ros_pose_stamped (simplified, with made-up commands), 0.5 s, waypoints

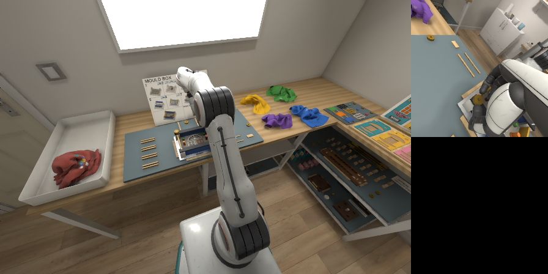R 612 -89 83, -1 0 -100, -90 -44 1, 16, tips 24 40 154, 24 93 156, 9 61 105, -14 57 92, -31 55 84. Base. Camera 17 130 669, 64 -23 -74, -34 -94 0
pose: {position: {x: 0.6117, y: -0.0888, z: 0.0827}, orientation: {x: 0.848, y: -0.530, z: -0.005, w: 0.001}}
gripper: {position: 0.0163}
thumb: {thumb_x: 0.0240, thumb_y: 0.0398, thumb_z: 0.1541}
index: {index_x: 0.0243, index_y: 0.0933, index_z: 0.1563}
middle: {middle_x: 0.0093, middle_y: 0.0614, middle_z: 0.1049}
ring: {ring_x: -0.0138, ring_y: 0.0572, ring_z: 0.0916}
little: {little_x: -0.0307, little_y: 0.0553, little_z: 0.0842}
base: {forward: 0.0000, left: 0.0000, turn_left: 0.000}

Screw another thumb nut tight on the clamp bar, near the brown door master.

pose: {position: {x: 0.6077, y: -0.1319, z: 0.1183}, orientation: {x: 0.938, y: -0.347, z: -0.003, w: 0.000}}
gripper: {position: 0.0165}
thumb: {thumb_x: 0.0241, thumb_y: 0.0399, thumb_z: 0.1541}
index: {index_x: 0.0250, index_y: 0.0938, index_z: 0.1563}
middle: {middle_x: 0.0092, middle_y: 0.0617, middle_z: 0.1047}
ring: {ring_x: -0.0138, ring_y: 0.0571, ring_z: 0.0940}
little: {little_x: -0.0304, little_y: 0.0552, little_z: 0.0842}
base: {forward: -0.0005, left: -0.0008, turn_left: 0.000}
